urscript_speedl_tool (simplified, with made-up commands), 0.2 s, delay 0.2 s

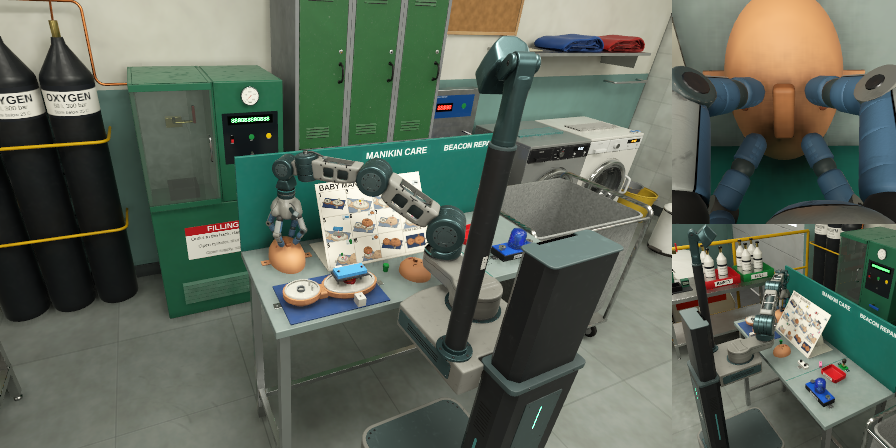R -138 746 1272, 0 100 0, -93 0 37, 50, tips 0 -34 158, 35 0 157, 0 35 158, -35 0 157. Base. Camera 836, 2 47 88, 100 -5 0

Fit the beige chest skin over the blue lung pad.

speedl(in_tool([0.000, 0.000, 0.000, 0.00, 0.00, 0.00]), a=5)
rq_move(199)
set_thumb([0.000, 0.021, -0.001])
set_index([-0.025, 0.000, -0.001])
set_middle([0.000, -0.024, -0.001])
set_ring([0.023, 0.000, -0.001])
set_base([0.000, 0.000, 0.00])
